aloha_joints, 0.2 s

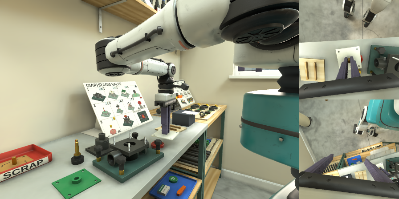R joints 132 65 -97 121 -58 107 -121, 322 -280 1149, 0 0 -100, 0 100 0, 128. L joints 80 19 -90 85 81 -86 99, 482 52 883, 0 0 -100, -52 85 0, 11. Torso joints 389. Base. Camera -71 461 1113, 85 -51 -13, -51 -86 0
[1.405, 0.325, -1.568, 1.492, 1.415, -1.504, 1.724, 0.08, 2.303, 1.139, -1.699, 2.105, -1.020, 1.869, -2.111, 1.00, 0.389, 0.000, 0.000, 0.000]

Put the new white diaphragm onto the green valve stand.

[1.447, 0.336, -1.533, 1.516, 1.452, -1.557, 1.730, 0.00, 2.303, 1.139, -1.699, 2.105, -1.020, 1.868, -2.110, 1.00, 0.389, 0.000, 0.000, 0.000]
